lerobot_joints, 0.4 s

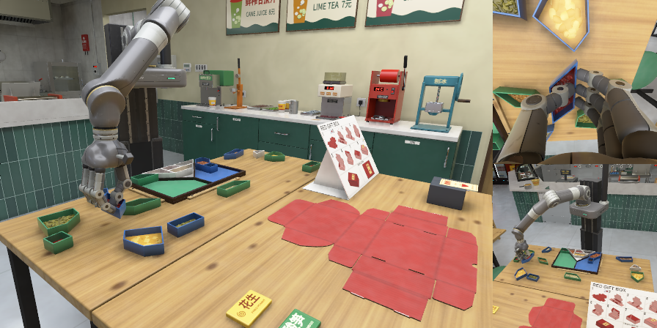R joints -3 77 -43 81 50 52 -6, 624 -280 98, 3 -6 -100, 33 -94 6, 0, tips 0 -11 175, 30 10 178, 0 10 178, -30 10 178. Torso joints 977. Base. Camera 1491 -422 448, -79 55 -28, 56 83 2
{"j1.pos": -2.7, "j2.pos": 76.8, "j3.pos": -43.3, "j4.pos": 81.4, "j5.pos": 50.1, "j6.pos": 51.9, "j7.pos": -5.8, "grip.pos": 0, "thumb_x.pos": 0.0, "thumb_y.pos": -11.1, "thumb_z.pos": 175.3, "index_x.pos": 30.3, "index_y.pos": 9.9, "index_z.pos": 177.7, "middle_x.pos": 0.0, "middle_y.pos": 9.9, "middle_z.pos": 177.5, "ring_x.pos": -30.3, "ring_y.pos": 9.7, "ring_z.pos": 177.9, "t1.pos": 977.1, "forward.pos": 0.0, "left.pos": 0.0, "turn_left.pos": 0.0}

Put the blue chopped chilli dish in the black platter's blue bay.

{"j1.pos": -12.8, "j2.pos": 68.6, "j3.pos": -38.7, "j4.pos": 102.3, "j5.pos": 60.5, "j6.pos": 40.3, "j7.pos": -9.4, "grip.pos": 0, "thumb_x.pos": 0.0, "thumb_y.pos": 4.4, "thumb_z.pos": 167.5, "index_x.pos": 30.3, "index_y.pos": 1.7, "index_z.pos": 174.4, "middle_x.pos": 0.0, "middle_y.pos": 2.6, "middle_z.pos": 174.3, "ring_x.pos": -30.3, "ring_y.pos": -0.3, "ring_z.pos": 173.9, "t1.pos": 977.6, "forward.pos": -0.2, "left.pos": 0.0, "turn_left.pos": 0.0}
